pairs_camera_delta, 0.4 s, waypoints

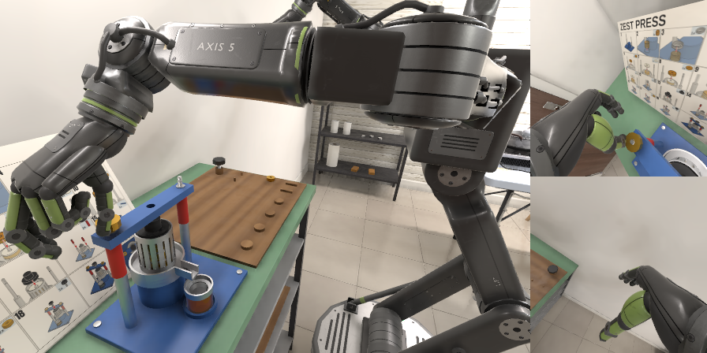R 51 -444 998, -4 91 41, -93 -18 32, 96, tips 15 -12 123, 21 106 124, 4 106 125, -13 107 122, -28 104 102. L -225 69 333, -1 92 40, 66 -29 69, 37, tips 8 -20 124, 24 -73 126, 7 -73 126, -10 -40 66, -21 -39 59. Base. Camera 416, 4 -91 -41

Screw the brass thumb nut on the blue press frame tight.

R: position x=-2 y=+1 z=+1 rotation rx=-0.1 ry=+0.0 rz=+0.0 | L: position x=-13 y=-10 z=+23 rotation rx=+0.1 ry=-0.1 rz=+0.2 grip=-2 thumb thumb_x=+12 thumb_y=-1 thumb_z=+1 middle middle_x=+0 middle_y=+0 middle_z=+0 ring ring_x=+0 ring_y=+0 ring_z=+0 little little_x=+0 little_y=+0 little_z=+0 | base forward=+0 left=+0 turn_left=-0.1
